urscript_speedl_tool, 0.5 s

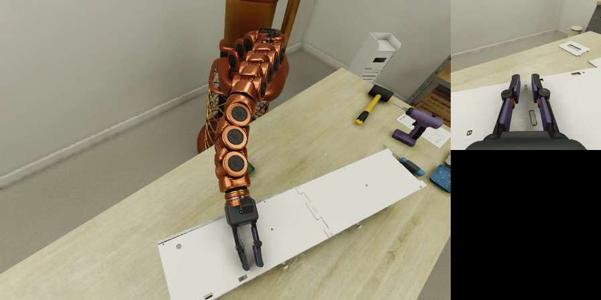R 92 543 81, 22 30 -93, -97 0 -23, 20. Camera 1475, 5 81 58, 100 -6 0

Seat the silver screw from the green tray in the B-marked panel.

speedl(in_tool([0.061, 0.000, -0.083, 0.00, -0.01, -0.01]), a=5)
rq_move(91)
